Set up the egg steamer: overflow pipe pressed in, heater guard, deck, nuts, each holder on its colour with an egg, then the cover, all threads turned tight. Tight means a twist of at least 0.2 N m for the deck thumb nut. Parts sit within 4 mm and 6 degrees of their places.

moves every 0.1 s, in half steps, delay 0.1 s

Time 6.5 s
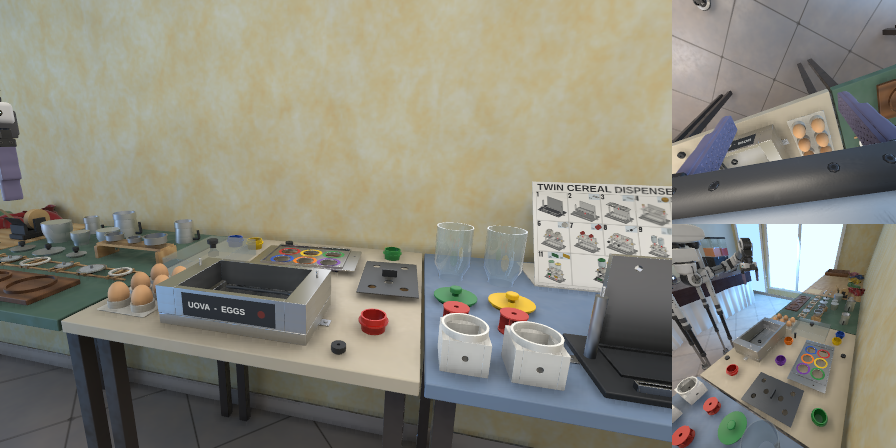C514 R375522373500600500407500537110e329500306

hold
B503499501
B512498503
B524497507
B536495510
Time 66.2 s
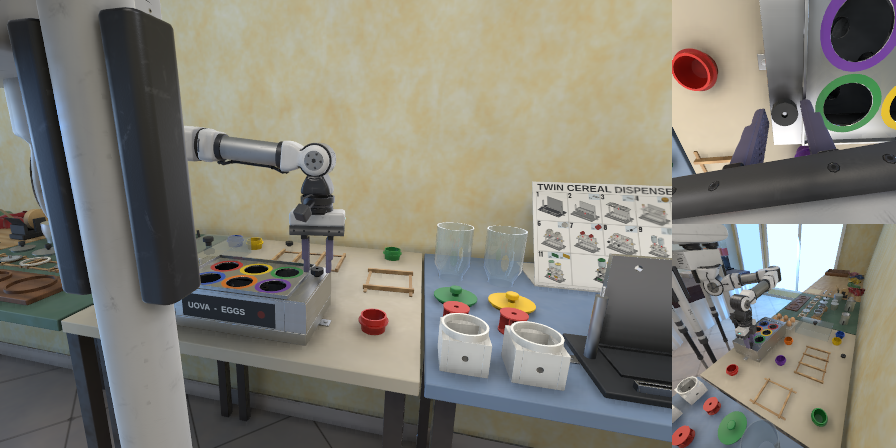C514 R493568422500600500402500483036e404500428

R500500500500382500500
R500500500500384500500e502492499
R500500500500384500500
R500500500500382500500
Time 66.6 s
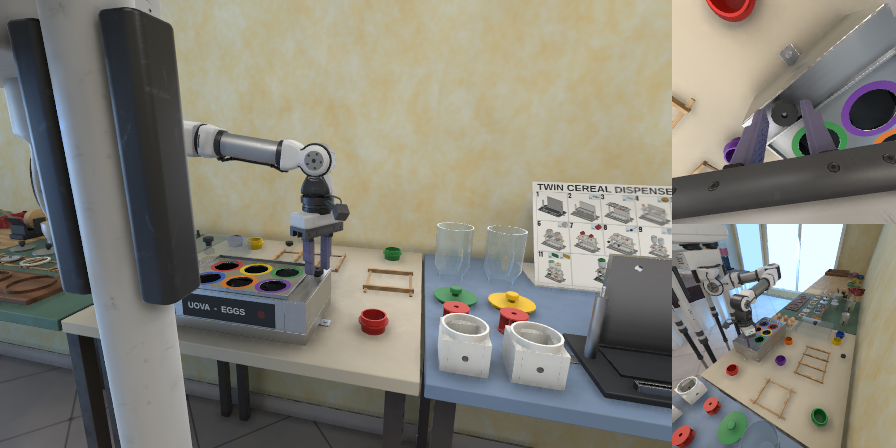C514 R493568422500600500451500413036e404497428

R500500500500382500500
R500500500500382500500
R500500500501382502500e504490500
R500500500501382502500
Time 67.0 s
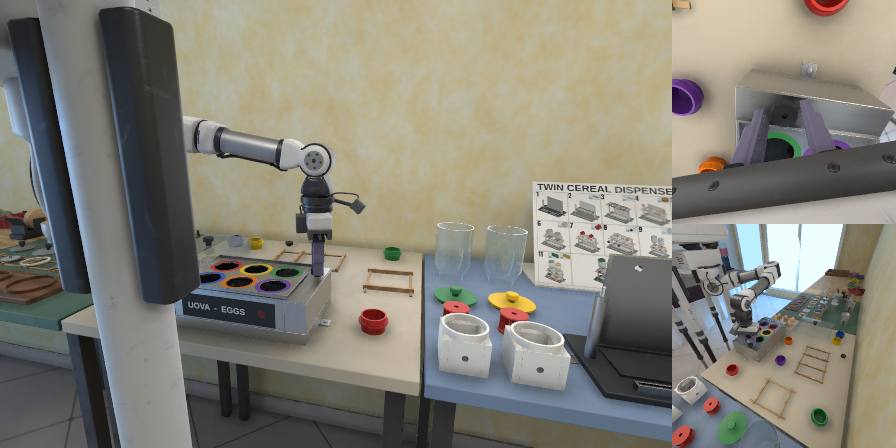C514 R493568422500600500537500407036e405494428

R500500500502382499500
R500498500502384499500
R500498500500384500500
R500500500500382500500
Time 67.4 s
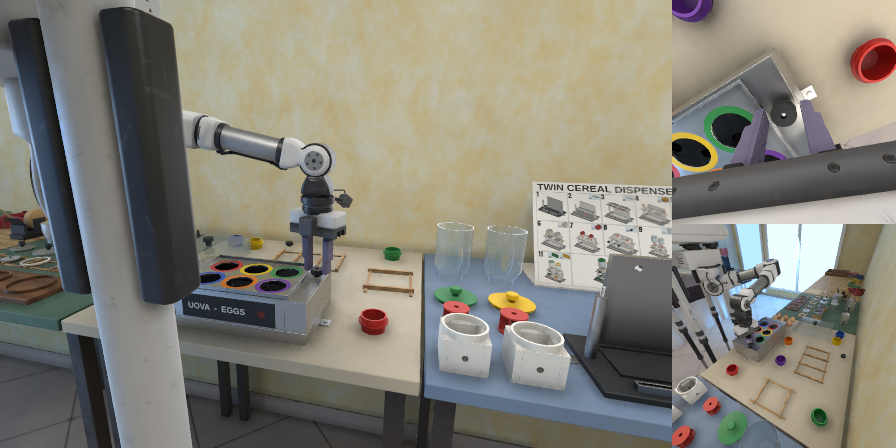C514 R493568422500600500595500470036e406490427

R500502500500382500500
R500500500500382500500e505484497
R500500500500382500500
R502500499500384500500
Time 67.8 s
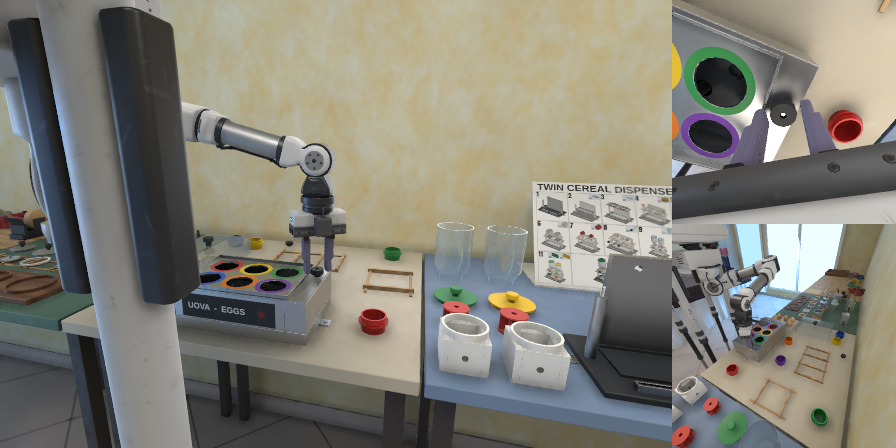C514 R493568422500600500583500556036e407486426

R502500499500402500500
R500500500500446500500
hold
hold
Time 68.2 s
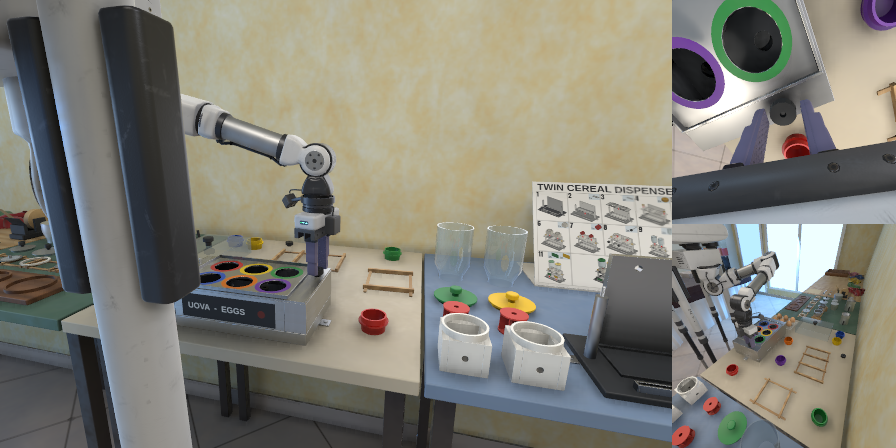C514 R494568422500600500540500592036e407483425

R500500500500500500465
hold
hold
hold
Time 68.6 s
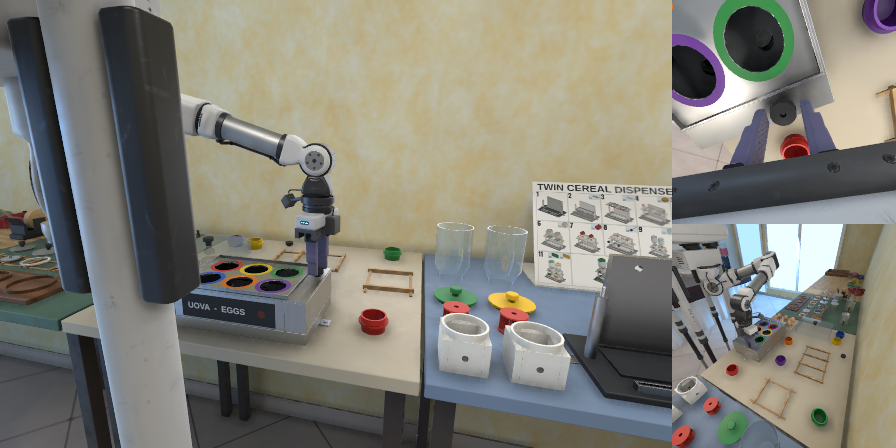C514 R494568422500600500540500592026e407483425

hold
hold
R500500500500504500500
R500500500500540500500
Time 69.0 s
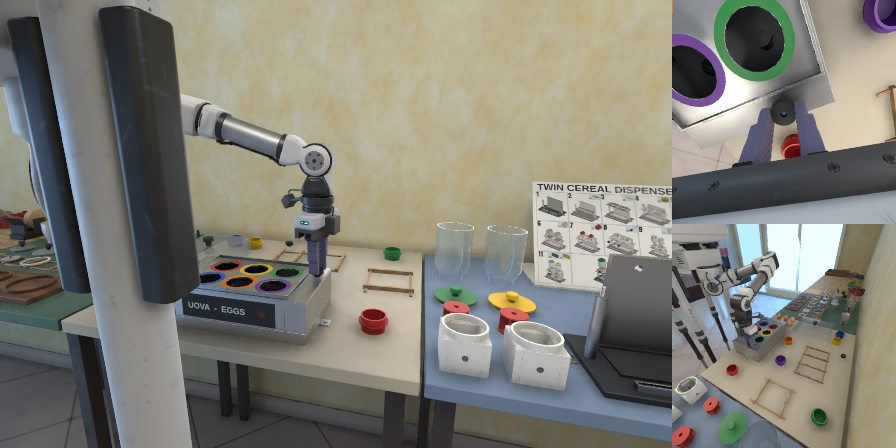C514 R494568422500600500541500591024e407483426

R500500500500586500500
R501500502500612500500e492528506
R501500502500618500500
R501500502500618500500
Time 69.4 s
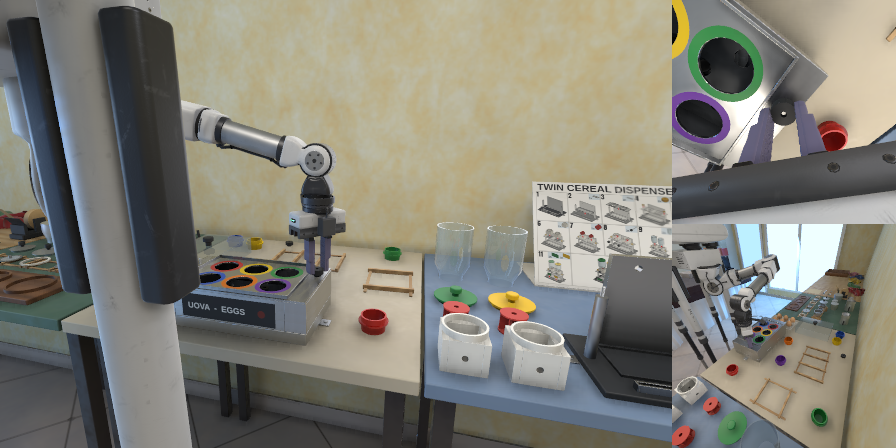C514 R493568422500600500592500538024e406488427

R501500502500616500500
R501500502500616500500
R501500502500618500500
R502500504500618500500
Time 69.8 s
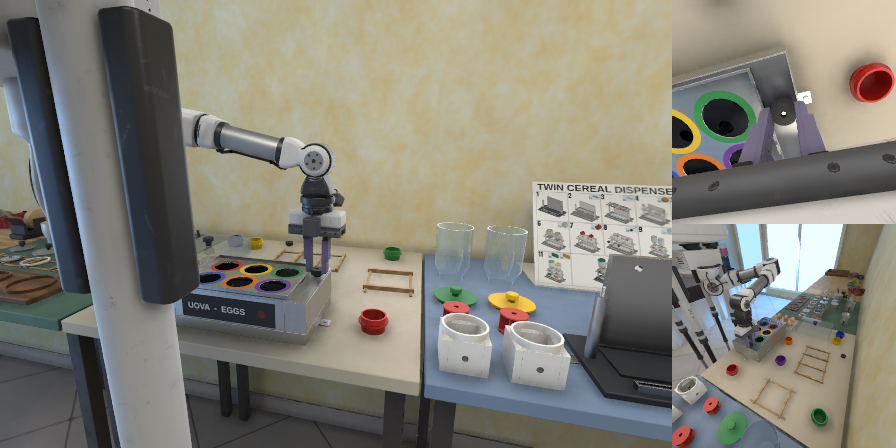C514 R493568422500600500588500453024e405492427

R504500503500618500500
R504500503500618500500
R503500501500618500500
R503500501500618500500
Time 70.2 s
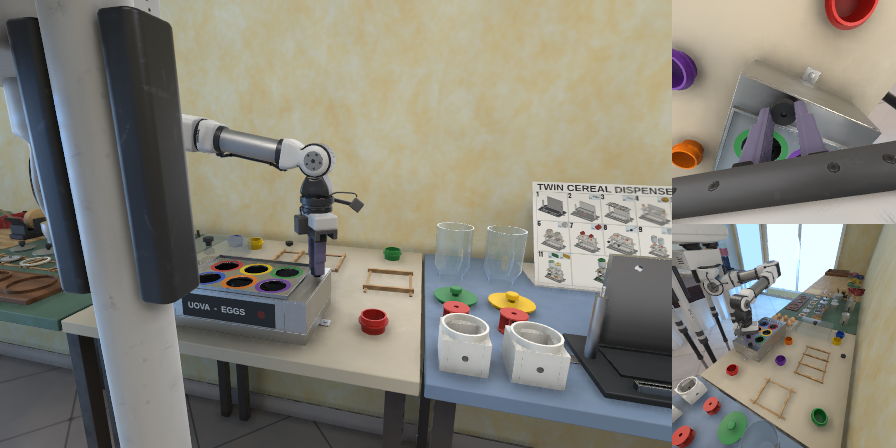C514 R493568422500600500519500402024e405495428

R503500501498618501500e500522504
R504500500498618501500
R504500500499618498500
R504500500497618499500
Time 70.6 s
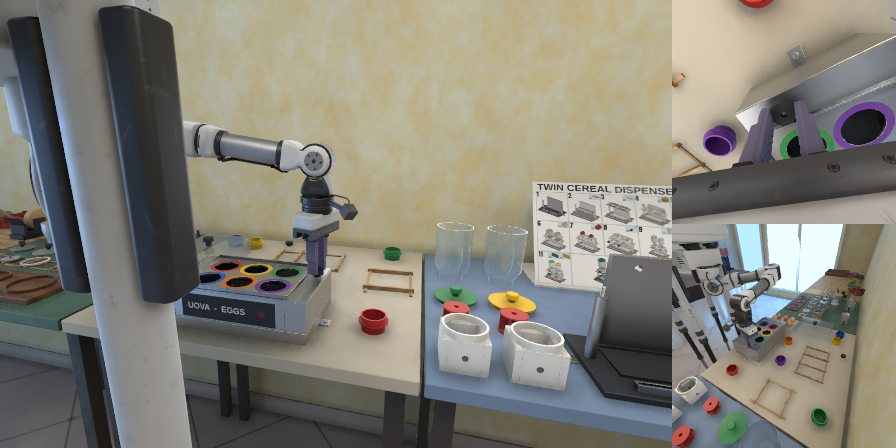C514 R493569423500600501436500424024e404498428

R504500498497618499500
R504500498497618499500
R504500498498618501500
R502500499498618501500
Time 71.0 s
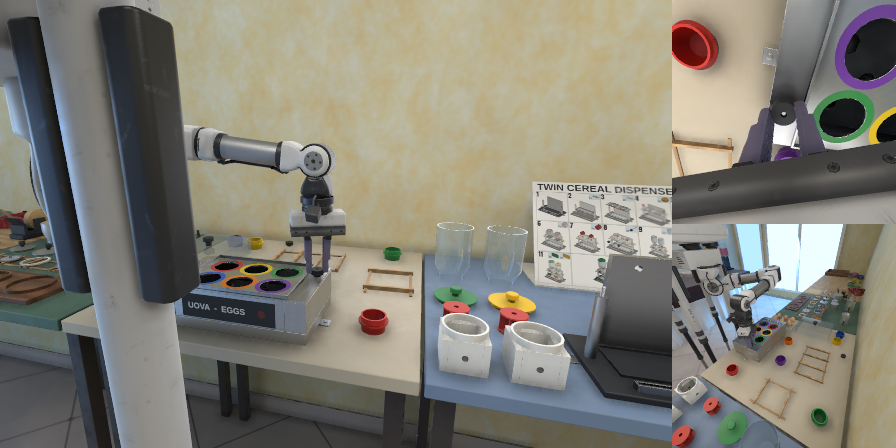C514 R493569423500600501400500502024e404500428

R502500499498618501500
R501500497498618501500
R501500497498616501500
R501500497498616501500
